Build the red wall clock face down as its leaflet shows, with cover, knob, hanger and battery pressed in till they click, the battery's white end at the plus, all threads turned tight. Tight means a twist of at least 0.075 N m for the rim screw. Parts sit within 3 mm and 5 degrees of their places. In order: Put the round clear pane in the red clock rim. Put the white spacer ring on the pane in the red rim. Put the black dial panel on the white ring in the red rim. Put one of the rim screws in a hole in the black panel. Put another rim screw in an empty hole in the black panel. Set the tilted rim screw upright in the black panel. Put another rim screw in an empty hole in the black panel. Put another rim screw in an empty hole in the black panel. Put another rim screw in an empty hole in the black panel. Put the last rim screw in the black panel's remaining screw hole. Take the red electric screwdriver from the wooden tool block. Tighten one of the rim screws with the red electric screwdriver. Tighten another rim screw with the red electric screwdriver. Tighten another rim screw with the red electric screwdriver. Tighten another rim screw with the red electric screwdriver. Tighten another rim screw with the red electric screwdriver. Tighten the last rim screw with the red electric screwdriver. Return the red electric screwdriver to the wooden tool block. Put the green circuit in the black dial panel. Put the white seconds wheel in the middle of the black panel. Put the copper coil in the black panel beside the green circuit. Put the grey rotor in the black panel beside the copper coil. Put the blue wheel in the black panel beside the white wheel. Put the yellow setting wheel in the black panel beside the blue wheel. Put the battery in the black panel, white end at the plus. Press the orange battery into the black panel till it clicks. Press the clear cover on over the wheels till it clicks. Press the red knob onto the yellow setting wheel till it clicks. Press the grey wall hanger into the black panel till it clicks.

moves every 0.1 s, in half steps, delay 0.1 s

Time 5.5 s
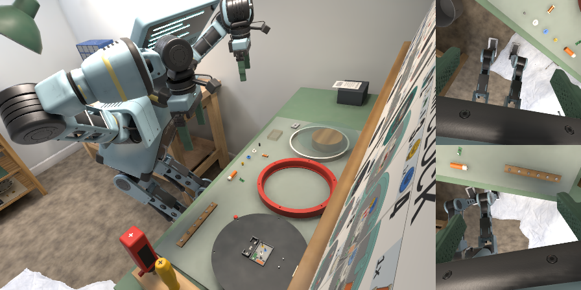C535 R471590396501600500479500402110e401545364 L512589484500600500479500402110e506551558

hold
R500494500 L500494500e505506497
R500482500e503494492 L498482501e514512493
R498466501499500498500e505484488 L498466501499500498500e517506489
R498454501e503470492 L499452498e512494488
R498444501e499460498 L497442499e508486485
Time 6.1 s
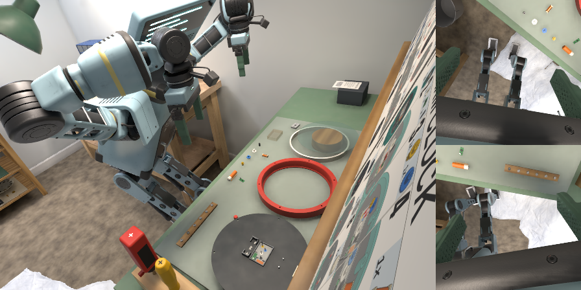C535 R471585396502600500478500402110e401544363 L512583484501600500479500402110e508552557

R497448499500500500500e498458501 L498448501e503480488
R498456501e496458502 L500456500e499476494
R500462500e496458502 L498460501e499476494
R500460500499500498500e496456502 L498460501499500498500e497474495
R500460500e495454503 L500460500e495472494
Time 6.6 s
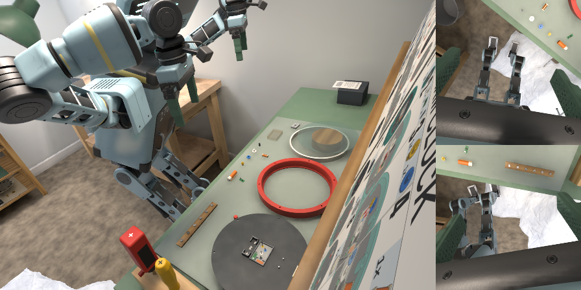C535 R470572396502600500478500402110e401532363 L512569484501600500479500402110e509547554

R500462500e495452504 L500462500e492474493
R500462500e498452505 L500464500e493478490
R502468499501500502500e500452504 L504472498501500502500e491482491
R504484498e502458504 L506486499e491484495
R506502499501500502500e504478500 L505502497501500502500
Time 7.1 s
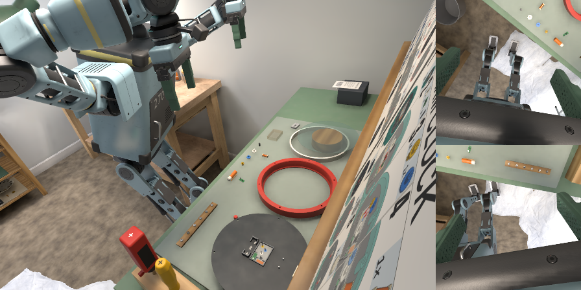C535 R470562396502600500479500402110e400519365 L512560484501600500479500402110e507540553

L502508499501500502500
R500502500501500502500 L500504500
hold
hold
B501500498
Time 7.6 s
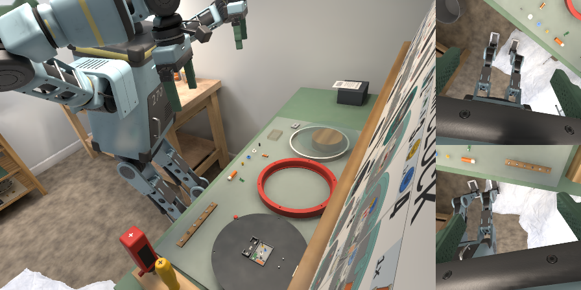C535 R471563396501600500479500402110e401517365 L513561484500600500479500402110e506540553

B508499489
B519498474
B530497457
B539496444
B545495436
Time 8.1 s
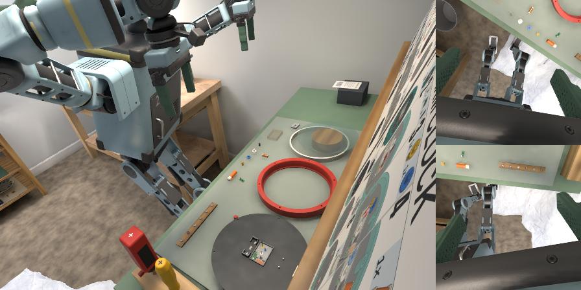C535 R470563387501600500469500405110e398517363 L519561471500600500470500405110e517540543

B549494432
B548494431
B545494436
B538495445
B530497457
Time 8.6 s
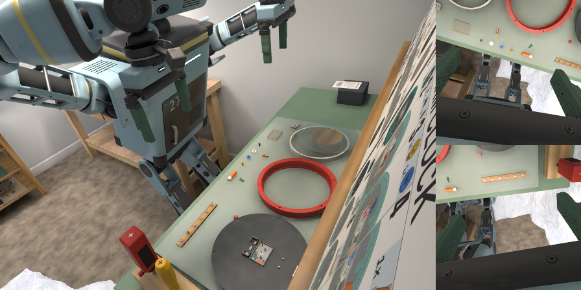C535 R465563364501600500447500415110e389517359 L534561433500600501447500415110e548540504

B519498472
B507499488
hold
hold
hold
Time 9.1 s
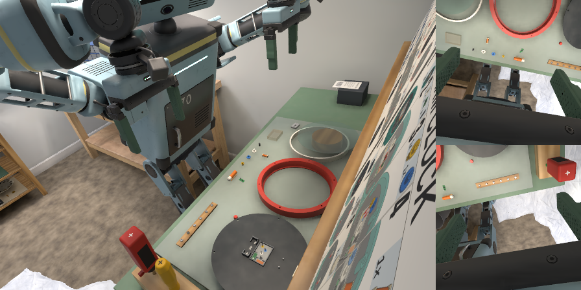C535 R462563359501600500441500419110e385517358 L535561423500600500441500419110e557540488

hold
hold
hold
hold
L504510509496498502460e510500520
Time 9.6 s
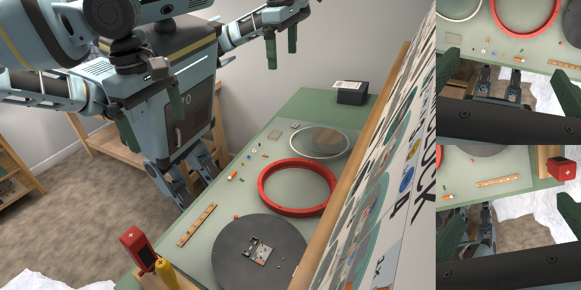C535 R462563359501600500441500419110e385517358 L535561423500600500441500419110e557540488

L513524518493498504460e521510539
L525540532487496506460
L530552543482494509460
L534562550478492511460
L535564554478492511461
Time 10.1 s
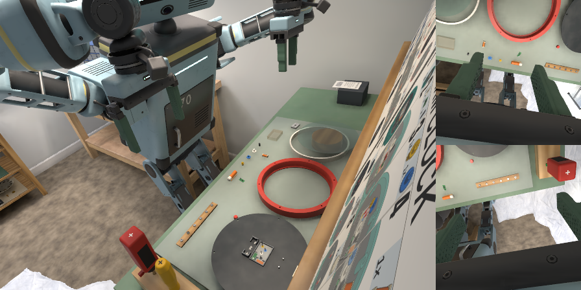C535 R462563359501600500441500419110e385517358 L540571430495599489445488417051e563546500

L538566555478494511500
L538568555477494511500
L538568555477492511500
L538566555478492513500
L538566555478492513500
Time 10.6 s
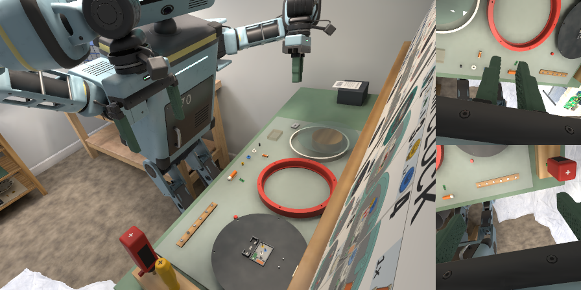C535 R462563359501600500441500419110e385517358 L550589445487594467453465419019e568565530

L538566555478492511500e465536620
L538566555478492511500
L539564557477492511500
L539568557477492511500
R500500500 L541564556478492509500
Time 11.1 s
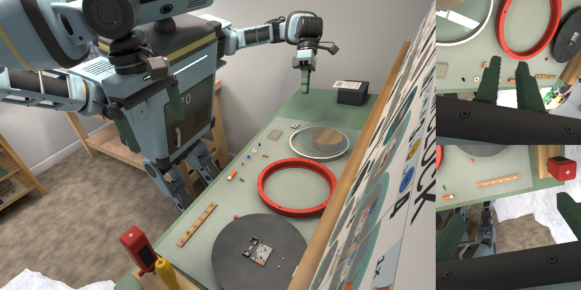C535 R462563359501600500441500419110e385516358 L560607461481583447464444425019e558574561

L539564557478492511500
L539564557477492511500
L541566556477492511500
L541566556478492511500
L541566556478492509500
